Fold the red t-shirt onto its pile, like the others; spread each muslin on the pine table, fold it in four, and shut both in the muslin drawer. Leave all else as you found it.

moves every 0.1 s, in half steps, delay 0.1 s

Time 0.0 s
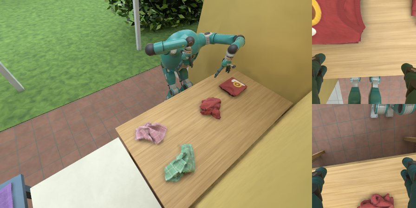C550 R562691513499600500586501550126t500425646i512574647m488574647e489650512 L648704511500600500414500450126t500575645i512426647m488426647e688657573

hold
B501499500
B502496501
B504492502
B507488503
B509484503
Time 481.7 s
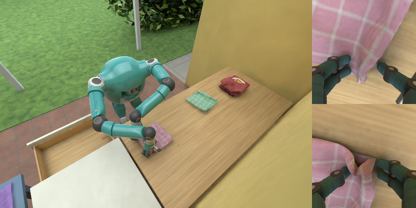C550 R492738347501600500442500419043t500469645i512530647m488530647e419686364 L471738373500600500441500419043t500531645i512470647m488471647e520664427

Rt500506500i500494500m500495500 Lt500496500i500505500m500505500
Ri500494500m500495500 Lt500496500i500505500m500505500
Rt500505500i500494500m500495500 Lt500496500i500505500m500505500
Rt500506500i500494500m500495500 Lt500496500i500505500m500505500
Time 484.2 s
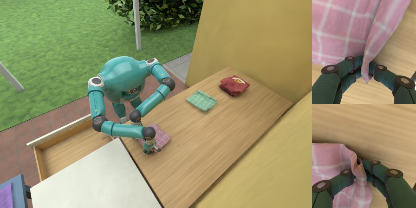C550 R492738347501600500442500419000t500485645i512501647m488504647e419686364 L471737373500600500441500419001t500514646i512495647m488497647e520663427

hold
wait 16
R500486500 L500488502
R502468502 L502472502
R504458501 L502462502500498500500
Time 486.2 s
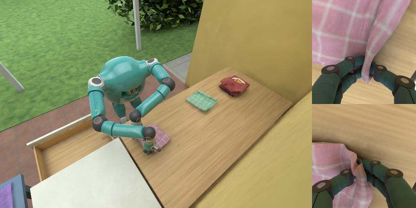C550 R492738347500600500442500419000t500485645i512501647m488504647e420685364 L471737373500600500441500419000t500513646i512496646m488498646e520663427

R505458503 L503460504
R505458503500500502500 L505460503
R506458503 L506460503
R509458507 L509460507
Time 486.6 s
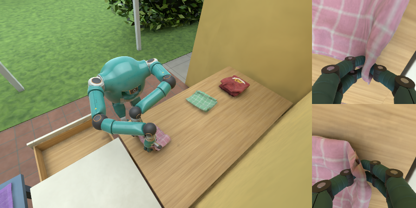C550 R493728347500600500442500419000t500485645i512501647m488504647e421680365 L472728374500600500442500419000t500513645i512496646m488499646e521659428

R512462511 L511460509
R514462510 L516462510
R516462510 L516462510
R518462512 L516462512
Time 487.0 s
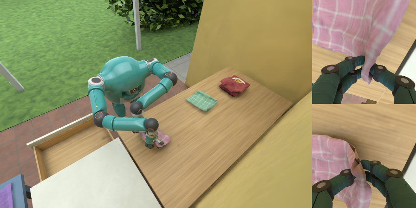C550 R495719349499600500442500419000t500485645i512501647m488504647e424676366 L474719375500600500442500419000t500513645i512496646m488499646e524654431

R518464514 L518462512
R518462514e520472513 L518464514
R518462512e516462514 L516464514
R516464514 L514462514
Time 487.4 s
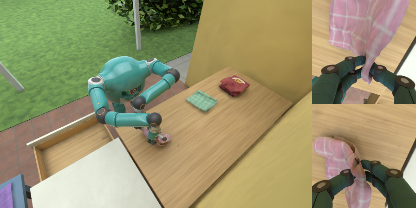C550 R499711352499600500441500419000t500485645i512501647m488504647e429670369 L478711378500600500442500418000t500513645i512496646m488499646e527650434

R514466514 L516464514
R514462514e516470516 L516462514
R514464516e514466516 L514464516502500498500e508476517
R515464518e514470516 L513464518e509474519
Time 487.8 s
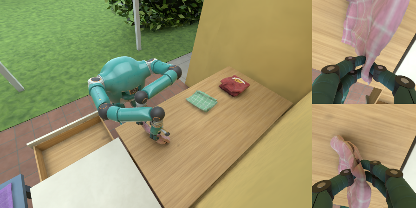C550 R502703355499600500441500419000t500485645i512501647m488504647e433664372 L481703381500600500442500419000t500513645i512496646m488499646e530646438

R515462520 L513464518e511476519
R515468520500500500500 L515468520
R515464520 L515464520
R513466520e513470520 L513466520
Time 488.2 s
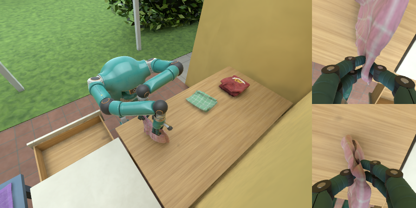C550 R506695359499600500442499419000t500485645i512501647m488504647e436658376 L484695385501600500442501419000t500513645i512496646m488499646e532641442

R513468520e511472521 L513468520
R508480513e510484513 L508480513
R503494504
hold
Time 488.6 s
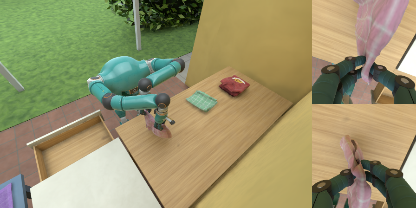C550 R508689363499600500442499419000t500485645i512501647m488504647e439653380 L487689389500600500442500418000t500513645i512496646m488499646e534638445

hold
hold
hold
hold
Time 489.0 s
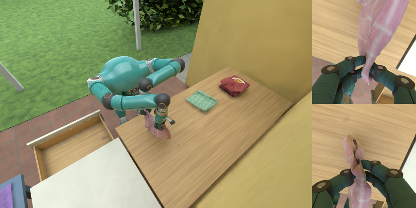C550 R508689363499600500442500419000t500485645i512501647m488504647e439653380 L487689389501600500442501419000t500513645i512496646m488499646e534638445

hold
hold
hold
hold
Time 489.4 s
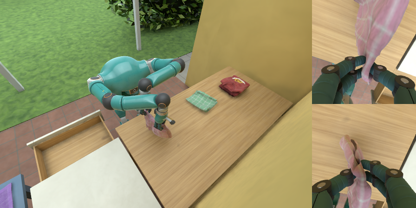C550 R508689363499600500442500419000t500485645i512501647m488504647e439653380 L487689389501600500442501419000t500513645i512496646m488499646e534638445

hold
hold
hold
hold
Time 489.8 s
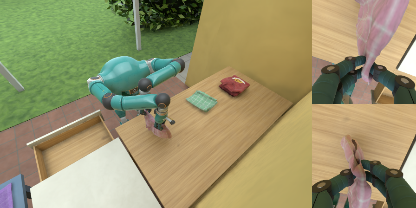C550 R508689363499600500442500419000t500485645i512501647m488504647e439653380 L487689389501600500442501419000t500513645i512496646m488499646e534638445

hold
hold
hold
hold
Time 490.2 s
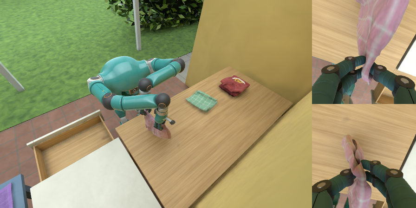C550 R508689363499600500442500419000t500485645i512501647m488504647e439653380 L487689389501600500442501419000t500513645i512496646m488499646e534638445

R494500497500512500500 L505500505500514500500
R485500494500526500500 L510500511500526500500
R481500493500530500500 L512500512500530500500
R481500493500530500500e479490491 L514498510500530500500
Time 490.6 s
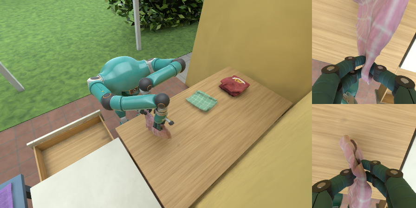C550 R507689362499600500437499423000t500485645i512501647m488504647e437653378 L487689390501600500437501423000t500513645i512496646m488499646e536639446

R481500495500530500500e477484493 L513498508500530500500
R481498497502530500500e477486493 L513500508500530500500
R479498497502530500500e476494489 L513498508500530500500
R479498497500530500500 L513500508500530500500
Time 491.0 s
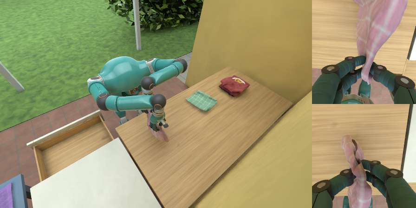C550 R502689361499600500419500441000t500485645i512501647m488503647e432650376 L490689392501600500419500441000t500513645i512496646m488499646e539641447

R479500497500530500500 L513500506500530500500
R480500499500530500500 L515500504500530500500
R478500501500530500500 L515500504500530500500
R478500501500530500500 L515500504500530500500
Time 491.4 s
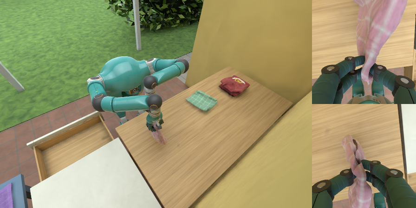C550 R498689360500600500408500461000t500485645i512501647m488503647e427650374 L493689394501600500408500461000t500513645i512496646m488499646e542642449

R480500501502530502500 L514500502500530500500
R480500503502530502500 L514500500500528500500e507502505
R480500505500530500500 L514500498500528500500
R478498505500530500500 L514498498500530500500
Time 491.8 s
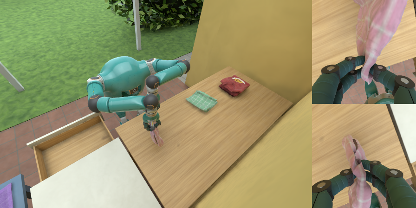C550 R493689361499600501401499483000t500485645i512501647m488503647e422649372 L496689394500600500402500482000t500513645i512496646m488499646e544644450

R479498507500530500500 L514498498500530500500
R481500507500530500500 L514500498500530500500
R481500509500528500500 L514500496500530498500
R481500509502528500500 L513500494500530498500
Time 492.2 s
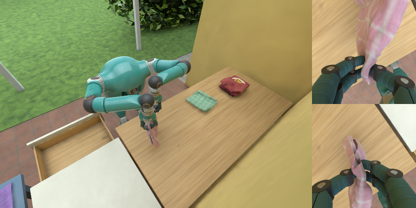C550 R489689362500600500400500506000t500485645i512501647m488503646e417649370 L499689394500600499400500505000t500513645i512496646m488499646e546645450

R481500511502530500500 L511500494500530500500
R481500511500530500500 L511500494500530500500
R482498513500530500500 L513498492500530500500
R482498513500530500500 L511498490500530500500
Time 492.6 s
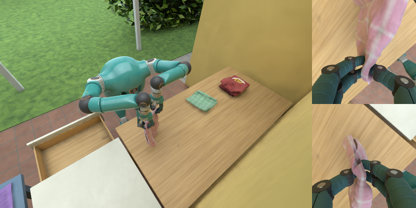C550 R485689364500600501404500527000t500485645i512501647m488503646e412648369 L502689393500600499404501527000t500513645i512496646m488499646e547647450

R484500512500530500500 L509500491500530500500
R484500512500530500500 L509500491500530500500e500500500
R484498514502530500500 L509500489500530500500
R484498516502530502500 L509500489500528498500
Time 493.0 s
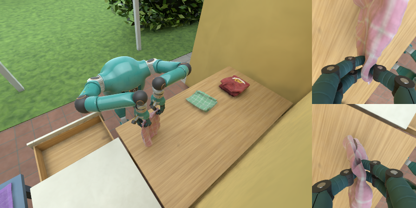C550 R481689367500600500412500548000t500485645i512501647m488503646e408647369 L504689391500600499412500548000t500513645i512496646m488499646e547648449

R486500516500530502500e484488504 L507500489500528498500
R488500516500528500500e484488504 L507498489500528500500
R493500511500516500500e490494501 L503500492500518500500
L501500496
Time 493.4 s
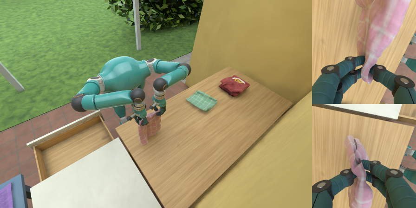C550 R478688370500600500424499565000t500485645i512501647m488503646e404645369 L506688389500600499423501564000t500513645i512496646m488499646e546649448

hold
hold
hold
B496497500
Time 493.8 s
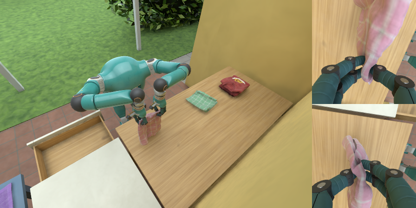C550 R478689371500600501427499568000t500485645i512501647m488503646e404644369 L506688388500600499427501568000t500513645i512496646m488499646e546649448

B489492501
B480486502
R492496503500502498500 B472480502
B465474502
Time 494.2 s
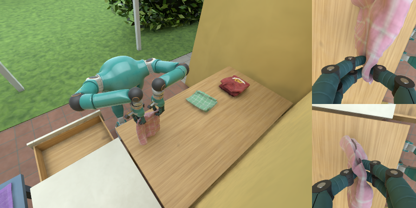C550 R474689372499600501426499568000t500485645i512501647m488503646e400644371 L502689390500600499426501568000t500513645i512496646m488499646e541649450

R496498501 B459470503
B454467503
B452466503
B452465504
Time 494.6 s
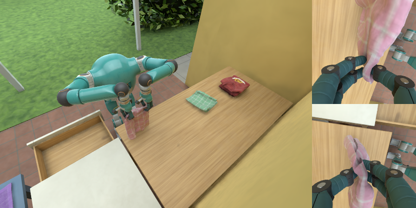C550 R454689381500600501426499568000t500485645i512501647m488503646e381644379 L483688399500600499426501567000t500513645i512496646m488499646e522649459

B453466504
B455467503
B459470503
B465474503
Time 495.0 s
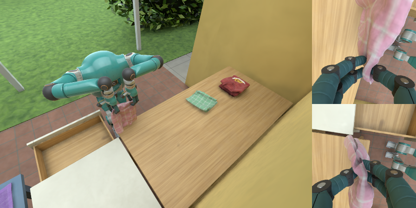C550 R432688391500600501426500567000t500485645i512501647m488503646e358644389 L460688410501600499425501566000t500513645i512496646m488499646e499649470

B472480502
B480486501
B488492501
hold
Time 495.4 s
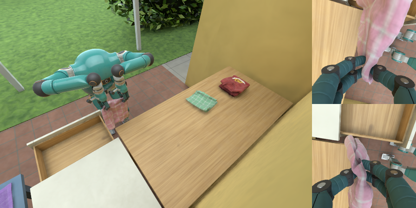C550 R417688398500600501425500566000t500485645i512501647m488503646e344644394 L446688416501600499425501566000t500513645i512496646m488499646e484649477

B500498500
B501495500
B501492500
B500489501
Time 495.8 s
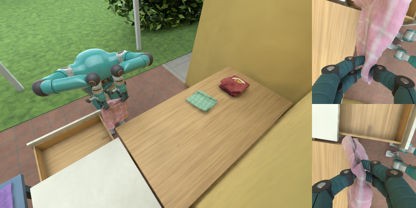C550 R417689398500600501425499566000t500485645i512501647m488503646e343644394 L445689416500600499425501566000t500513645i512496646m488499646e483649477

L498500500 B500486501
B500484501
B500481501
B500478501
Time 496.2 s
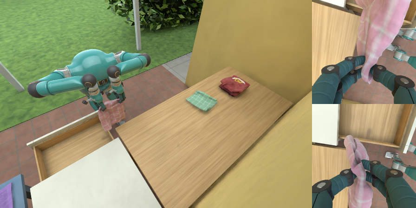C550 R412688395500600501425500566000t500485645i512501647m488503646e338644391 L440688413500600499424501566000t500513645i512496646m488499646e478649474

B501476502
B501474502
B501472502
B501470502
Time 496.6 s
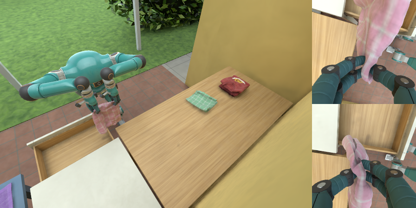C550 R404688389500600501425500566000t500485645i512501647m488503646e331644385 L432688408500600499424501565000t500513645i512496646m488499646e470649469

B501468502
B501466502
B501465502
B501464502
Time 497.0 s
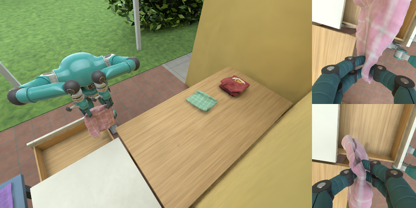C550 R394688382500600501424500565000t500485645i512501647m488503646e320644377 L422688400500600499424501565000t500513645i512496646m488499646e459649462

B501463503
B501461503
B501460503
B501461502
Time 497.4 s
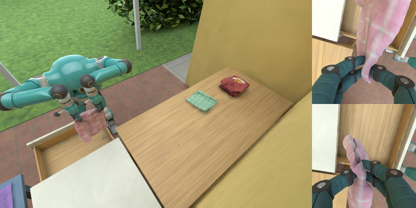C550 R381688373500600501424500565000t500485645i512501647m488503646e308644368 L409688392500600499423501564000t500513645i512496646m488499646e446649453

B501461502
B501460503
B501460503
B501461503
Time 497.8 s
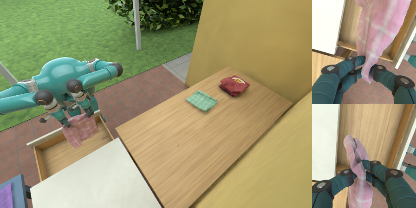C550 R368688363500600501423500564000t500485645i512501647m488503646e295644358 L396688382500600499423501564000t500513645i512496646m488499646e432649444

B501461502
B501462502
B501463502
B501464503
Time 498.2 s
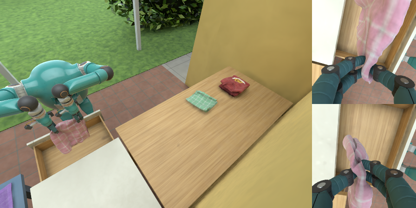C550 R357688355500600501423500564000t500485645i512501647m488503646e282644347 L384688374501600499422501563000t500513645i512496646m488499646e419649435

B501465503
B501467502
B501469502
B501471502
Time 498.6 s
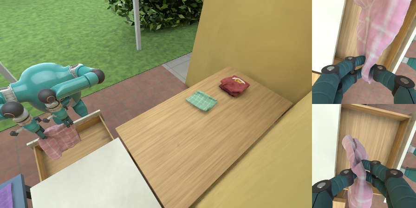C550 R345688346500600501422500563000t500485645i512501647m488503646e271644338 L373688365501600499422501562000t500513645i512496646m488499646e407649427

B501472502
B501475502
B501477502
B501480501
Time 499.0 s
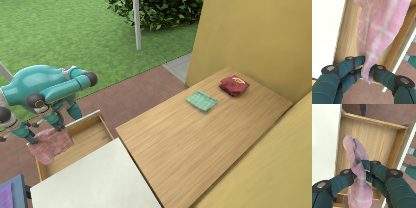C550 R335688338500600501422500563000t500485645i512501647m488503646e262644331 L362688357501600499421501562000t500513645i512496646m488499646e397649420

B500482501
B500484501
B500487501
B501490500
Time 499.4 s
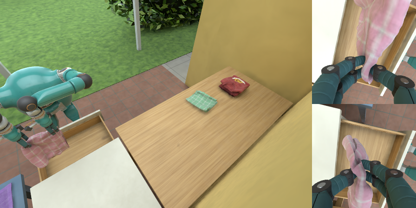C550 R329688333500600501422500562000t500485645i512501647m488503646e256644326 L356688353501600499421501562000t500513645i512496646m488499646e391649416

B500494500
B500497500
hold
hold
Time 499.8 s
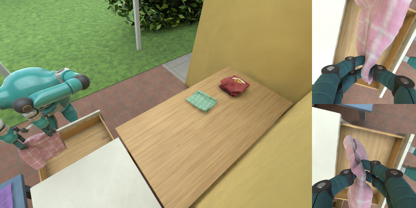C550 R326689331500600501422500562000t500485645i512501647m488503646e253644324 L354688351501600499421501562000t500513645i512496646m488499646e389649414

hold
hold
hold
hold
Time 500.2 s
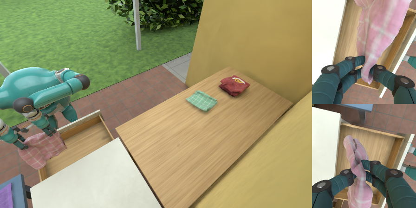C550 R327688331500600501422500562000t500485645i512501647m488503646e253644324 L354688351501600499421501562000t500513645i512496646m488499646e389649414

hold
hold
hold
R498518498 L498518498
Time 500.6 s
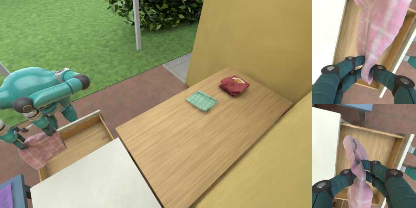C550 R327688331500600501422500562000t500485645i512501647m488503646e253644324 L354688351501600499421501562000t500513645i512496646m488499646e389649414

R495538495 L495536495
R495546491 L495546493
R497544490 L497544492
R499542492 L499542494
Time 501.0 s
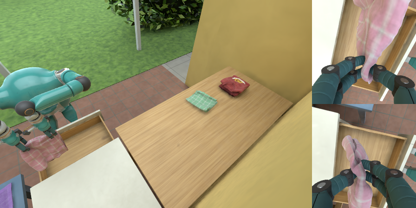C550 R326695330500600501422499562000t500485645i512501647m488503646e252647322 L353695350501600499421501562000t500513645i512496646m488499646e389652413

R501542494 L501542494
R503542494 L503544492
R505544491 L505544491
R507542489 L507542489
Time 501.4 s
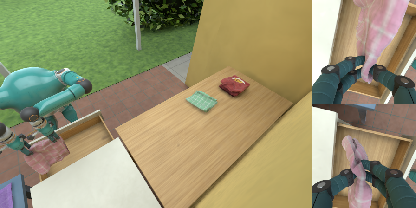C550 R326704329500600501422499562000t500485645i512501647m488503646e252652320 L353704349501600499421501562000t500513645i512496646m488499646e391657412

R509542489 L509542489
R510540486 L508540487
R510540484 L510540486
R510540484 L512540484
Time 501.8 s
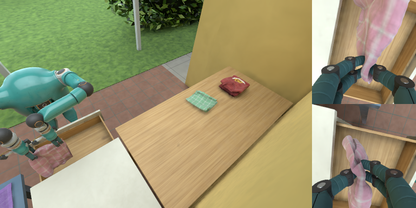C550 R328713326500600501422499562000t500485645i512501647m488503646e253656319 L355713346501600499421501562000t500513645i512496646m488499646e391662411

R512540484 L514540482
R515538480e516512500 L513538480
R517540475 L515538478e495514491
R517538475 L517538475
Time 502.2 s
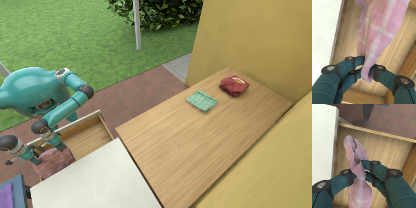C550 R330722322500600501422499562000t500485645i512501647m488503646e256660319 L358722343501600499421501562000t500513645i512496646m488499646e391667409

R515536478 L515536478
R512534484 L510536484
R505532495 L505532493
R495528509498500498500 L495528507498500498500
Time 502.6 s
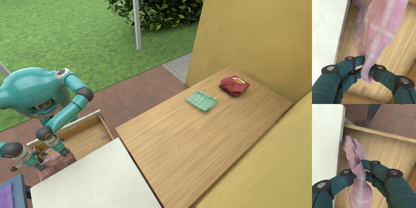C550 R334730318500600501422499562000t500485645i512501647m488503646e259665318 L361730338501600500421501562000t500513645i512496646m488499646e390671407

R485526520496500499500 L485526520496500499500
R478526529496500499500 L480526531496500499500
R475526536 L477524538498500498500
R475526536498500498500 L475524536498500498500
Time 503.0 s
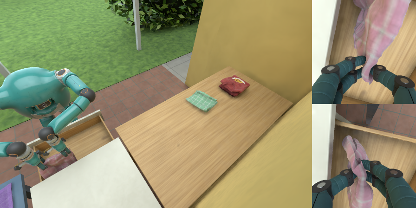C550 R331736322501600499422501562000t500485645i512501647m488503646e257666317 L359736342502600497421503562000t500513645i512496646m488499646e392673409

R478526531497500496500 L478526531498500498500
R480526529497500496500 L480528529498500498500
R480528527498500498500 L480528527498500498500
R480530529498500498500 L480530529498500498500
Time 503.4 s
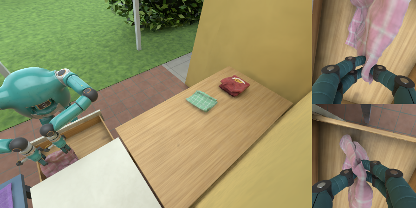C550 R326742329503600497422504562000t500485645i512501647m488503646e252668316 L353742349503600495421505562000t500513645i512496646m488499646e395675411

R482530527498500498500 L482530527498500498500
R482530527498500498500 L482530527496500499500
R482530527496500499500 L482530527496500499500
R481532525496500499500e496502499 L482532527498498498500
